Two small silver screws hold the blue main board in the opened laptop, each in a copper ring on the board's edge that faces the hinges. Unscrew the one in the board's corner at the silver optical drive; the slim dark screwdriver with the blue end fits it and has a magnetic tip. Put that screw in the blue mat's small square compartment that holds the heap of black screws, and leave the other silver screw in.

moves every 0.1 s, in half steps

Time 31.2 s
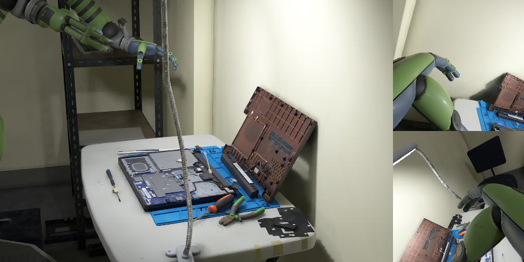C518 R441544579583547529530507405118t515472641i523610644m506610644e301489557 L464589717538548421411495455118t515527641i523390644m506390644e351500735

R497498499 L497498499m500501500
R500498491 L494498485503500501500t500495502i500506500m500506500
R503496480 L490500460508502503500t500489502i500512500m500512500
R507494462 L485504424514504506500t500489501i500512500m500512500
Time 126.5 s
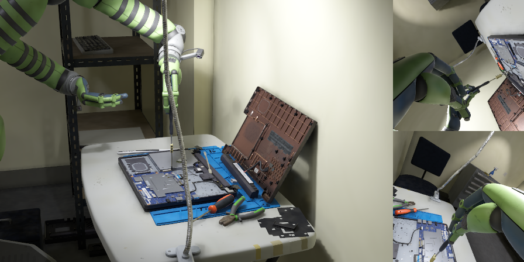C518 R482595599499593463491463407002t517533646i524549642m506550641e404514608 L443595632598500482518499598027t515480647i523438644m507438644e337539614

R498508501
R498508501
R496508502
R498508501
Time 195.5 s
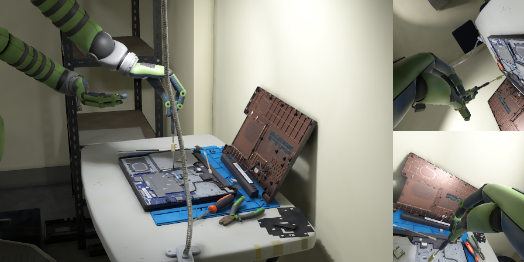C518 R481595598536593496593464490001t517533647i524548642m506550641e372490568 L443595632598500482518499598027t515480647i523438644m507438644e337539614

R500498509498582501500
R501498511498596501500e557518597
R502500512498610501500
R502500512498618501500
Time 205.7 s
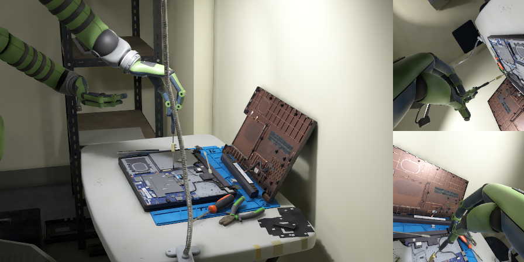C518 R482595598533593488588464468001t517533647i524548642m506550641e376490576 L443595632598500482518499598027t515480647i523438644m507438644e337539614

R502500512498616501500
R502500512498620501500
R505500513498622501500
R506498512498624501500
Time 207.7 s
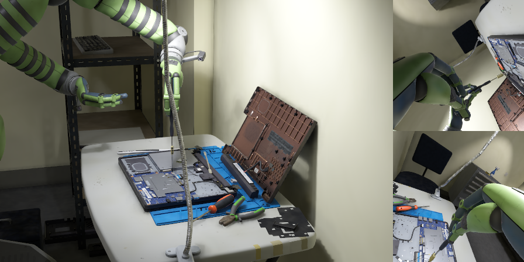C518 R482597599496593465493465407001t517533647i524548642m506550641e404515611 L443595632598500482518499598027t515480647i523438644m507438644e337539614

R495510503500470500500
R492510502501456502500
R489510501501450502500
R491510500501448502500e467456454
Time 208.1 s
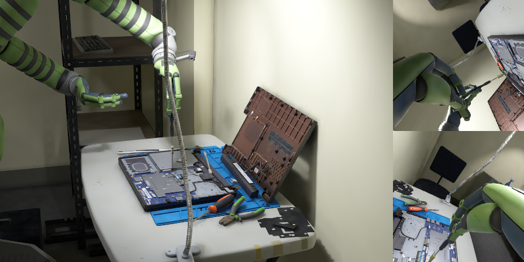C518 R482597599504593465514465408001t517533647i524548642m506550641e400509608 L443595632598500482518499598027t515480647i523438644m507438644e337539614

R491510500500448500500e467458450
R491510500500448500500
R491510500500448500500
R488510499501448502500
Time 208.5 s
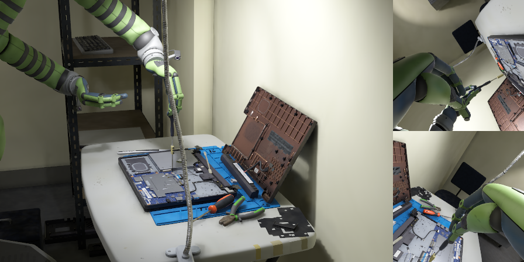C518 R482597599514593467539464415001t517533647i524548642m506550641e394502600 L443595632598500482518499598027t515480647i523438644m507438644e337539614

R490510498501446502500
R489510497501446502500
R492510497500446500500
R491510496500448500500
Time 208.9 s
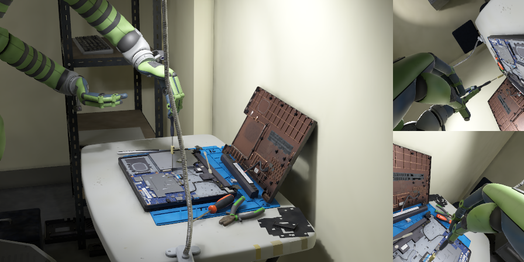C518 R482597599522593472561464430001t517533647i524548642m506550641e388497593 L443595632598500482518499598027t515480647i523438644m507438644e337539614

R491510496500448500500
R491510496501448502500
R491510496501448502500
R491510496501448502500
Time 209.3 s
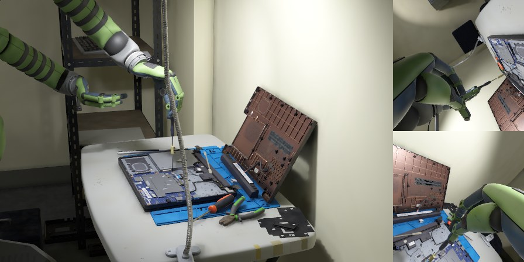C518 R481597599529593479578464449001t517533647i524548642m506550641e383493585 L443595632598500482518499598027t515480647i523438644m507438644e337539614

R492510493501448502500
R493510495501446502500
R493510495500446500500
R493510495500448500500
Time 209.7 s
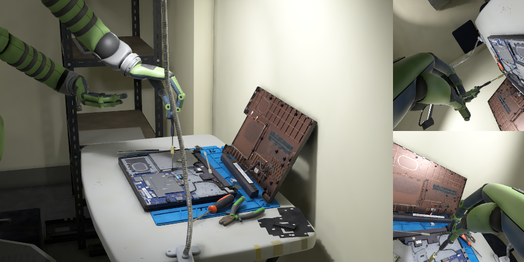C518 R481597598534593488589464474001t517533647i524548642m506550641e378491576 L443595632598500482518499598027t515480647i523438644m507438644e337539614

R493510495500448500500
R495510494501448502500
R495510494501448502500
R495510494501446502500
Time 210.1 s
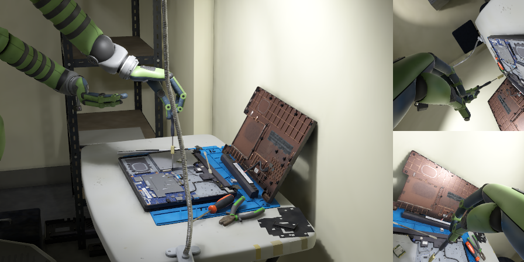C518 R481597598536593497593464496001t518533646i524548642m506550641e374490568 L443595632598500482518499598027t515480647i523438644m507438644e337539614

R495510494499448503500
R495510494499450503500
R495510494499454503500
R495510496501458502500
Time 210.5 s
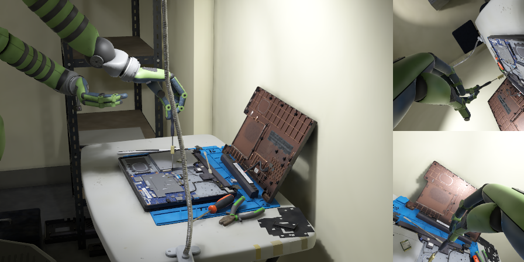C518 R481597598535593507591464522001t518533646i524548642m506550641e373492560 L443595632598500482518499598027t515480647i523438644m507438644e337539614

R495510496501462502500
R495510496500466500500
R495510496498468501500e511526447
R496510497498470501500e511528447
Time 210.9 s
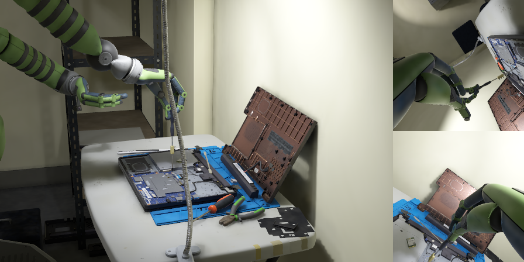C518 R481597597534593514585464539001t518533647i524548642m506550641e373495551 L443595632598500482518499598027t515480647i523438644m507438644e337539614

R496510497499472503500e512532444
R496512497501474502500e512536437
R497510495501476502500e512542433
R500510496500478500500
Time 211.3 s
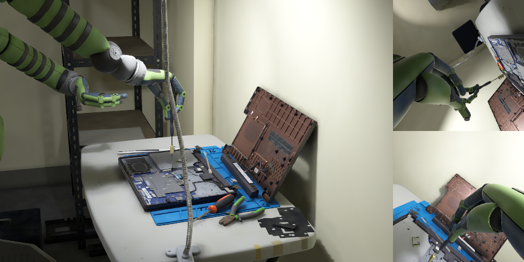C518 R481597598531593519577464552001t518533647i524548642m506550641e374499542 L443595632598500482518499598027t515480647i523438644m507438644e337539614

R502508495500478500500
R502508495500480500500
R500510496499478503500
R498508496499478503500
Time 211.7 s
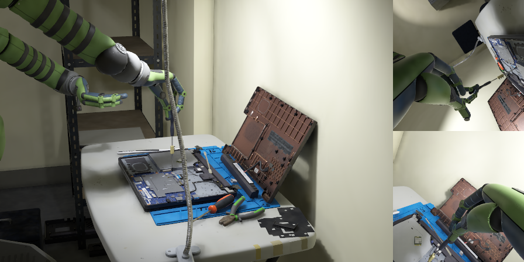C518 R481597597529593522571464561001t518533647i524548642m506550641e375502538 L443595632598500482518499598027t515480647i523438644m507438644e337539614

R501508497498470501500
R501508497500462500500
R501510497500454500500
R500510496499452503500
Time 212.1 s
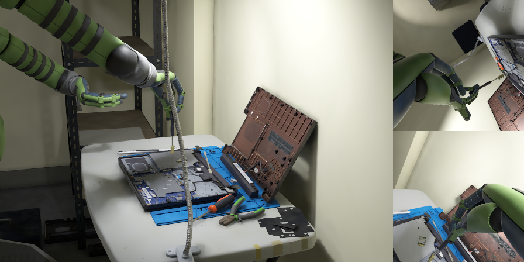C518 R482597597524593528557464574001t518533647i524548642m506550641e379503539 L443595632598500482518499598027t515480647i523438644m507438644e337539614

R500510496499462503500
R498510496
R497510499498490501500
hold
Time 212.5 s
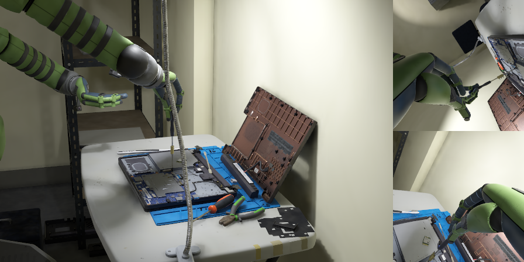C518 R482597596519593530547464581001t518533647i524548642m506550641e383506539 L443595632598500482518499598027t515480647i523438644m507438644e337539614

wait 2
R496506500
R496500500
R496494500
R496490502500504500500
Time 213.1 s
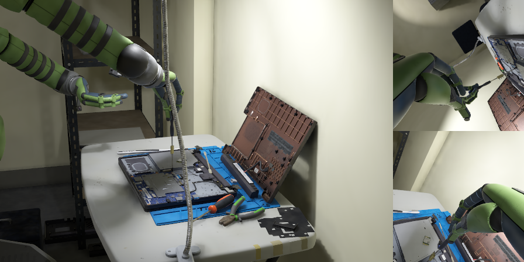C518 R481597596519593530547465581001t518533647i524548642m506550641e382506540 L443595632598500482518499598027t515480647i523438644m507438644e337539614

R496488505500522500500
R495488507500546500500
R493490508500564500500e452474494
R492494506500560500500e458486484
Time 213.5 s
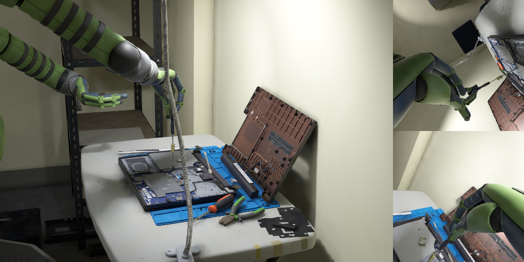C518 R482595597525593526561464570001t518533647i524548642m506550641e378502540 L443595632598500482518499598027t515480647i523438644m507438644e337539614

R492498502500544500500e472498476
R491500500498530501500e483500484
R493500504498522501500e489492506
R493498504498520501500e492482524
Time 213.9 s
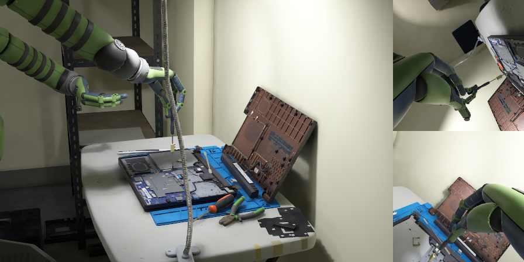C518 R481595597529593521574464557001t517533647i524548642m506550641e374501538 L443595632598500482518499598027t515480647i523438644m507438644e337539614

R496498505500518500500e494476539
R496496505500518500500
R496496502499520498500
R497496504499520498500
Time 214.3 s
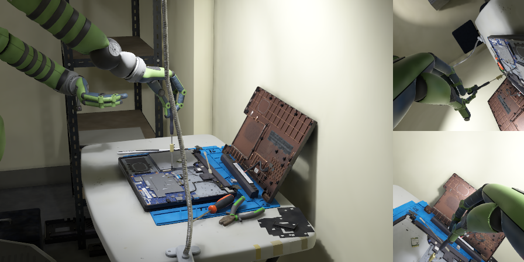C518 R481596597531594517581465548001t517533647i524548642m506550641e373497545 L443595632598500482518499598027t515480647i523438644m507438644e337539614

R498496501499520498500
R498496501500520500500
R498496501500520500500
R496496502500522500500e497484533
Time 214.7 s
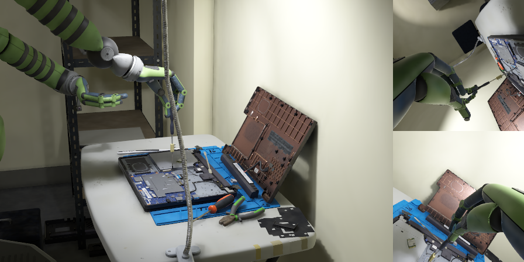C518 R481595597533594514585465539001t517533647i524548642m506550641e372494552 L443595632598500482518499598027t515480647i523438644m507438644e337539614

R497496504500526500500
R497496504499532498500
R497498506500534500500e499486546
R496498505498536501500
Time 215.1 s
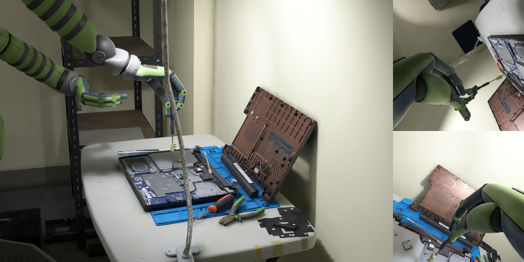C518 R481595598535593509590464525001t517533647i524548642m506550641e371491558 L443595632598500482518499598027t515480647i523438644m507438644e337539614

R496498502498536501500
R497498504498536501500
R497498506499542498500
R497498508499552498500
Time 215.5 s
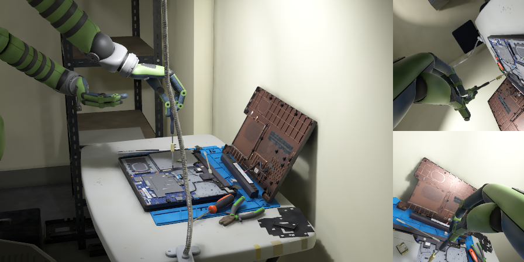C518 R481595598535594503593465509001t517533647i524548642m506550641e371490565 L443595632598500482518499598027t515480647i523438644m507438644e337539614

R497498508498564501500
R497498508498574501500
R500498509498588501500
R501498511498602501500
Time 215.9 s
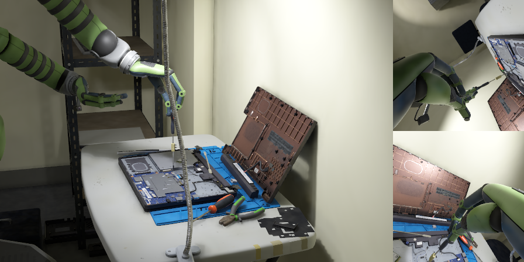C518 R481595598534593488589464472001t517533647i524548642m506550641e375489576 L443595632598500482518499598027t515480647i523438644m507438644e337539614

R505498513498614501500
R503500514498620501500e588556617
R505500513500622500500
R506500512500622500500
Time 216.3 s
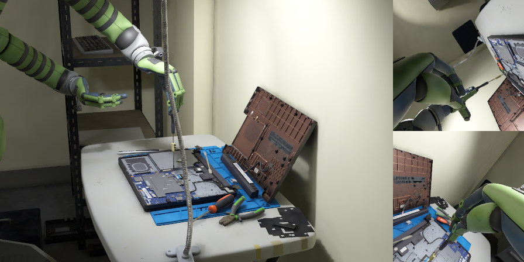C518 R482595598520593471555464425001t517533647i524548642m506550641e387496595 L443595632598500482518499598027t515480647i523438644m507438644e337539614

R507500510500624500500
R509500509499616503500
R506502508499586503500
hold
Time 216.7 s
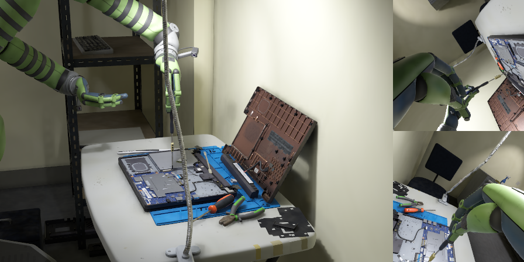C518 R482595599498594465500465406001t517533647i524548642m506550641e402511608 L443595632598500482518499598027t515480647i523438644m507438644e337539614

R499500503500520500500
hold
hold
hold
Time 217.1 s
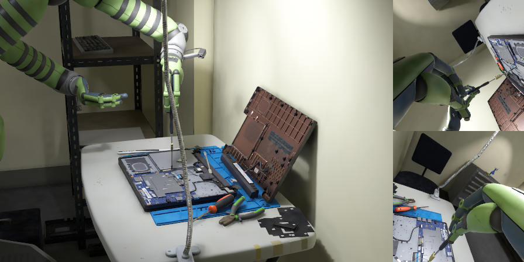C518 R482595599495594465492465407001t517533647i524548642m506550641e404514609 L443595632598500482518499598027t515480647i523438644m507438644e337539614

R500502500
R497506499
R497508499
R498508501
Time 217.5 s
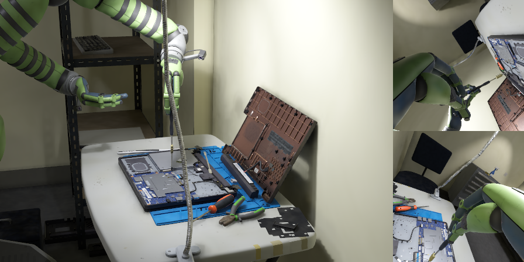C518 R482596599495594465492465407001t517533647i524548642m506550641e405515609 L443595632598500482518499598027t515480647i523438644m507438644e337539614

R498508501
R498508501
R498508501
R498510501500498500500
R496510502500484500500
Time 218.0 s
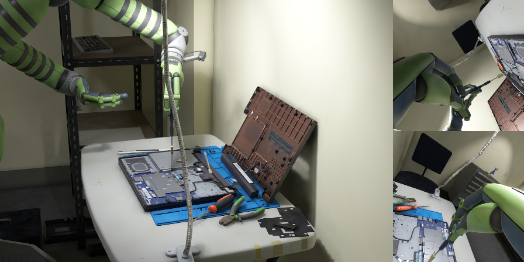C518 R482597599496593465492465407001t517533647i524548642m506550641e405515609 L443595632598500482518499598027t515480647i523438644m507438644e337539614

R494510501500468500500
R492510502500456500500
R489510501500450500500
R489510501500448500500
